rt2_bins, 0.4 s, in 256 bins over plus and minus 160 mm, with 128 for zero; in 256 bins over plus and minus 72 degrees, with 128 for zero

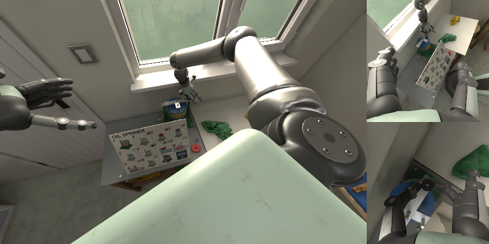R 614 -408 217, 5 -30 -95, -95 -32 5, 26, tips 0 -23 144, 23 85 143, 0 21 146, -23 86 141. L 457 88 585, 22 -78 -58, -97 -15 -18, 126, tips 0 76 145, 23 -74 147, 0 -74 147, -23 -74 147. Base. Camera 116 -37 839, 46 -30 -84, -54 -84 0

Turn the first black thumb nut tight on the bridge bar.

0 126 125 127 130 127 208 198 128 128 128 128 131 126 128 128 128 128 129 128 128 127 128 128 128 128 0 128 128 128 128 128 128 128 128 128 128 128 128 128 128 128
